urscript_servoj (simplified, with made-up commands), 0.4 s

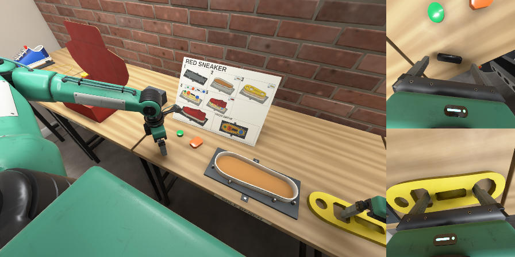R joints 79 72 -96 116 80 -77 46, 476 -381 15, 0 0 -100, 0 -100 0, 110. L joints 108 74 -126 129 82 -72 14, 418 351 45, 1 -1 -100, -65 -76 0, 107. Torso joints 579. Base. Camera 124 38 570, 60 32 -73, 48 -88 0
right: servoj([1.3781, 1.2621, -1.6675, 2.0326, 1.3929, -1.3445, 0.7974])
right: rq_move(0)
left: servoj([1.8883, 1.2895, -2.1985, 2.2526, 1.4281, -1.2536, 0.2518])
left: rq_move(7)
set_torso([0.579])
set_base([0.000, 0.000, 0.0000])

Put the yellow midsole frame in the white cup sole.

right: servoj([1.3788, 1.2615, -1.6685, 2.0359, 1.3842, -1.3480, 0.8031])
right: rq_move(32)
set_base([0.000, 0.000, 0.0003])
